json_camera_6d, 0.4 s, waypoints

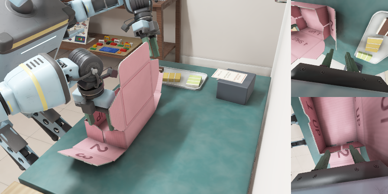R -132 79 829, 9 77 64, 91 19 -37, 61. L 29 -163 1048, 26 97 -3, 57 -13 81, 38. Base. Camera 583, -5 -84 -54
{"right": {"position": [-0.132, 0.079, 0.829], "rotation": [0.402, -0.613, 0.680, 0.911, 0.191, -0.366], "gripper": 0.061}, "left": {"position": [0.029, -0.163, 1.048], "rotation": [-0.779, 0.226, 0.586, 0.572, -0.127, 0.810], "gripper": 0.038}, "base": [0.000, 0.000, 0.000]}

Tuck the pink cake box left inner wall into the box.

{"right": {"position": [-0.131, 0.087, 0.833], "rotation": [0.404, -0.607, 0.684, 0.910, 0.189, -0.370], "gripper": 0.061}, "left": {"position": [0.038, -0.106, 1.091], "rotation": [-0.772, 0.233, 0.591, 0.612, 0.020, 0.791], "gripper": 0.038}, "base": [0.000, 0.000, 0.000]}
